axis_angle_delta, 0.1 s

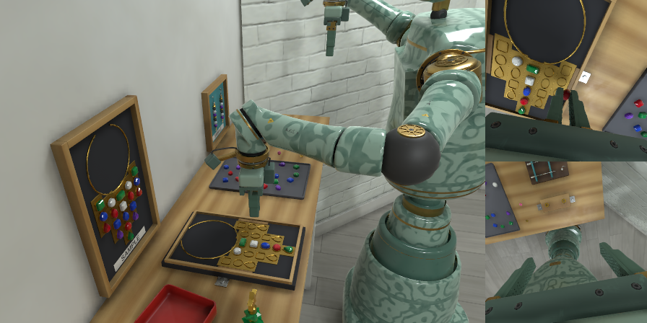R 333 -100 300, 0 0 -100, 0 -100 0, 110. L 457 432 60, -1 0 -100, 13 -99 0, 11. Base. Camera 301 1080 558, 23 -84 -49, -97 -25 -4

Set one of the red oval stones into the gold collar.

right position: 0.0 0.0 0.0
left position: -0.4 5.1 -0.3; rotation: 0.12 -0.04 -0.99 4.3; gripper: 0.6
base: 0.0 0.0 0.0
